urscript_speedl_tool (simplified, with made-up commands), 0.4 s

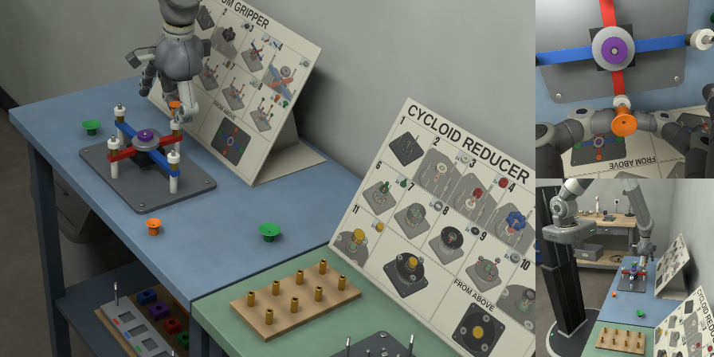R -140 847 1513, -5 99 9, -44 -10 89, 12, tips 0 -20 157, 30 98 175, 0 15 160, -30 99 175. Camera 962, 3 55 83, 100 -5 0

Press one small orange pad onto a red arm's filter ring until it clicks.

speedl(in_tool([0.001, 0.001, 0.009, 0.00, -0.04, -0.01]), a=5)
rq_move(255)
set_thumb([0.000, 0.000, 0.000])
set_index([0.000, 0.000, 0.000])
set_middle([0.000, 0.000, 0.000])
set_ring([0.000, 0.000, 0.000])
